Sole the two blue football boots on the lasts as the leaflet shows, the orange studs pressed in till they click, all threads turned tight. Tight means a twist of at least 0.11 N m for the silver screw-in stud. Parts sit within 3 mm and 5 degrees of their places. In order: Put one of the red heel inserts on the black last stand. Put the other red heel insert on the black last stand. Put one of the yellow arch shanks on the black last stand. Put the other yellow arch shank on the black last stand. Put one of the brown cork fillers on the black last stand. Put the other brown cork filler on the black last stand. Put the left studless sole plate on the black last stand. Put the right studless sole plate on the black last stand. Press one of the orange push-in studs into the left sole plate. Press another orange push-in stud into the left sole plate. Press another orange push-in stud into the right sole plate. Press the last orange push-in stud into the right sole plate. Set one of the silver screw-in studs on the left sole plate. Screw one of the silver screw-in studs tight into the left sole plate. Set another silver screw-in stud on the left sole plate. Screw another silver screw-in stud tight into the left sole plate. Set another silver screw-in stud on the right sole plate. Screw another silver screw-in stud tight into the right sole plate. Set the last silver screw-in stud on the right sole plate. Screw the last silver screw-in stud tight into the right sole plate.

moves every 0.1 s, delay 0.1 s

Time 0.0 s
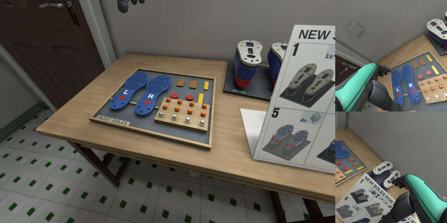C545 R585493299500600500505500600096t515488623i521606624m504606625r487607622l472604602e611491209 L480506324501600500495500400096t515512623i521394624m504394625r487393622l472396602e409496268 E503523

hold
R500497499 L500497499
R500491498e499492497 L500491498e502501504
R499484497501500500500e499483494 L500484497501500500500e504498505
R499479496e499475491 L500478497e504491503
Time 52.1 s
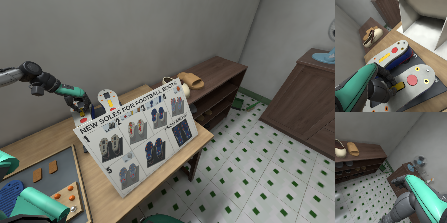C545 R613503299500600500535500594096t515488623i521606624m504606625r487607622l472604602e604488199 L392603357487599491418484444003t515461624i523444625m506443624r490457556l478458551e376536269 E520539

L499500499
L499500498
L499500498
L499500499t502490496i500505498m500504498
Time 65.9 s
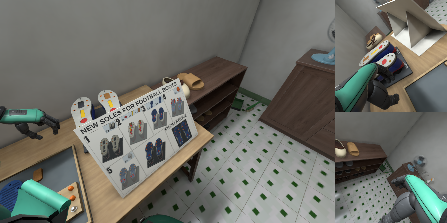C545 R613504299500600500535500594096t515488623i521606624m504606625r487607622l472604602e604489199 L372605322498600500419499442036t515478624i523428625m506428625r490460566l479461560e371536234 E520539

L476526457499499500500
L476527458
L479531462500499500500
L483535469500499500500
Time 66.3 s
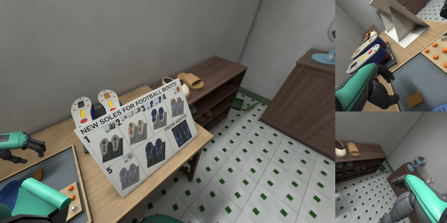C545 R613504299500600500535500594096t515488623i521606624m504606625r487607622l472604602e604489199 L361616303498600500419498441036t515478624i523428625m506428625r490460566l479461560e374537223 E520539

L490532481
L496524493
L500513499
L500504500
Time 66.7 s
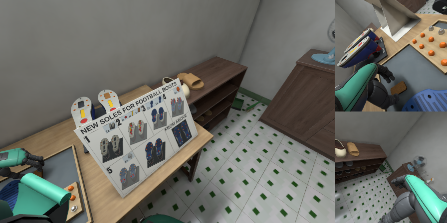C545 R613504299500600500535500594096t515488623i521606624m504606625r487607622l472604602e604489199 L358629296499600500420499440036t515478624i523428625m506428625r490460566l479461560e375542221 E520539

hold
hold
L500508500500499500500
L501516500
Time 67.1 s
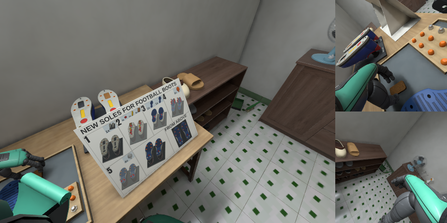C545 R613504299500600500535500594096t515488623i521606624m504606625r487607622l472604602e604489199 L358629297498600500420498440036t515478624i523428625m506428625r490460566l479461560e374543222 E520539

L501515500500499500500
L500510500
hold
hold
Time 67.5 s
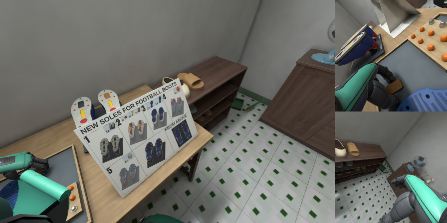C545 R613504299500600500535500594096t515488623i521606624m504606625r487607622l472604602e604489199 L358635297498600500421499439035t515478624i523428625m506428625r490460566l479461560e374545223 E520539

Lt500497500i501503500m500503500
Lt500495500i501505500m500505500
Lt500495500m500505500
Lt500495500i500505500m500505500
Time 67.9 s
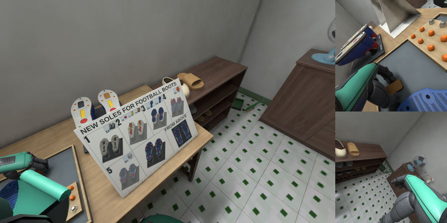C545 R613504299500600500535500594096t515488623i521606624m504606625r487607622l472604602e604489199 L358635297498600500421499439029t515475624i524431625m506431625r490460566l479461560e374546223 E520539

Lt500495500i500506500m500505500
Lt500501500m500501500
Lt500498499i499502499m500501499
Lt500492498i499503499m500503499r500500499l500500499
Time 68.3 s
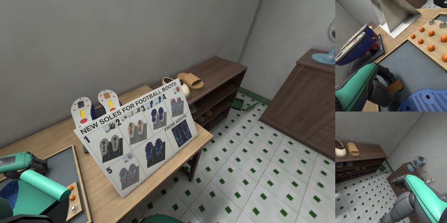C545 R613504299500600500535500594096t515488623i521606624m504606625r487607622l472604602e604489199 L358635297498600500421499439026t515475625i524434626m507434626r490460566l479461560e374546223 E520539

Lt501485496i499504498m500506498r500500497l500500497
Lt502483496i499506499m499507498
Lt502485496i499507498r500500497l501500497
L500500500m499508497r500500497l501499497
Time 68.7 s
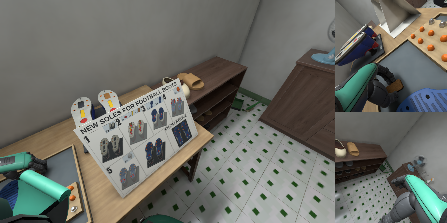C545 R613504299500600500535500594096t515488623i521606624m504606625r487607622l472604602e604489199 L358635296498600500421498439023t515472624i524434625m506434625r490460563l479461557e374545223 E520539

L500499500
L500497500r500500497l500500498
L500497500r500500497l500500498
L500498500
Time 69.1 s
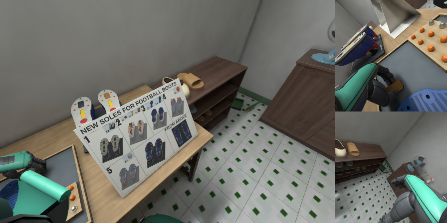C545 R613504299500600500535500594096t515488623i521606624m504606625r487607622l472604602e604489199 L358634296498600499421498439017t516468623i523436625m506437624r491460560l479461554e374545223 E520539

L500496500
L500492500t501489497i499505499r499499498l500499499
L500487501
L502478507
